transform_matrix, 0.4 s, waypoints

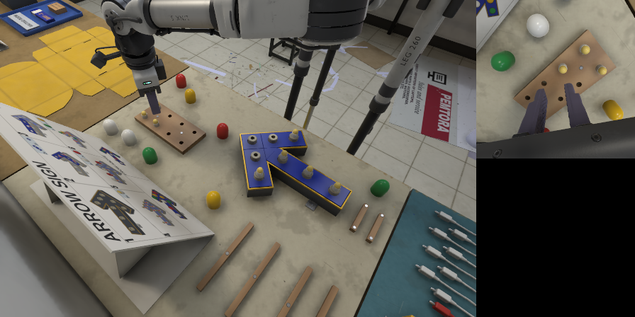R 717 -269 100, 0 1 -100, -48 -88 0, 25. Base. Camera 977 205 548, -48 -36 -80, -64 77 4
matrix: 0.876 -0.481 -0.004 0.717 -0.481 -0.876 0.008 -0.269 -0.007 -0.005 -1.000 0.100; gripper: 0.025
base: 0.000 0.000 0.000

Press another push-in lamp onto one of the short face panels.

matrix: 0.876 -0.482 -0.001 0.719 -0.482 -0.876 0.002 -0.287 -0.002 -0.002 -1.000 0.057
